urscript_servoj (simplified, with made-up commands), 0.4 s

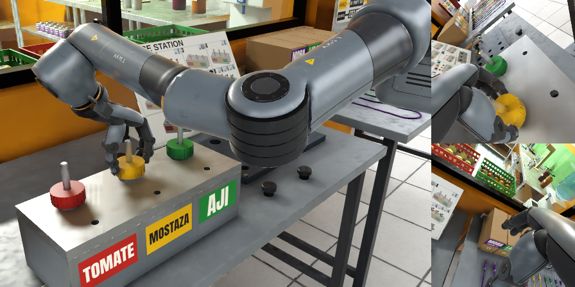R joints 12 79 31 132 74 -113 56, 433 -396 466, -1 0 -100, 90 -43 -1, 96, tips 17 -13 122, 29 106 123, 6 107 125, -18 107 121. L joints 15 70 -9 93 109 -91 -80, 480 403 156, -1 -1 -100, 4 100 -1, 49, tips 16 -14 123, 27 -80 124, 6 -79 124, -14 -42 56. Torso joints 691. Base. Camera -67 907 543, 51 -74 -43, -82 -58 3
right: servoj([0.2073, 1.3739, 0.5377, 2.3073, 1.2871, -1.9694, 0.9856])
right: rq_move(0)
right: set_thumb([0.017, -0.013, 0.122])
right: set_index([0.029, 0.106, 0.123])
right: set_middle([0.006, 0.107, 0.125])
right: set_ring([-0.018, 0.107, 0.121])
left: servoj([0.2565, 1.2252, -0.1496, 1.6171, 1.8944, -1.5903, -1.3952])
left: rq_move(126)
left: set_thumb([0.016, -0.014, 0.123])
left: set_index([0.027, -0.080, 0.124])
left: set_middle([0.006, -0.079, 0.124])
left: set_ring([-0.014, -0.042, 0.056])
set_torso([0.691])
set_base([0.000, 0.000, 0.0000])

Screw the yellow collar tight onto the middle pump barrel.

right: servoj([0.2078, 1.3735, 0.5409, 2.3082, 1.2897, -1.9725, 0.9859])
left: servoj([0.5751, 1.2181, -0.4924, 1.4662, 1.9209, -1.8624, -1.8772])
left: rq_move(166)
left: set_thumb([0.018, -0.030, 0.121])
left: set_index([0.026, -0.071, 0.124])
left: set_middle([0.006, -0.070, 0.123])
left: set_ring([-0.013, -0.042, 0.056])
set_base([0.000, 0.000, 0.0003])
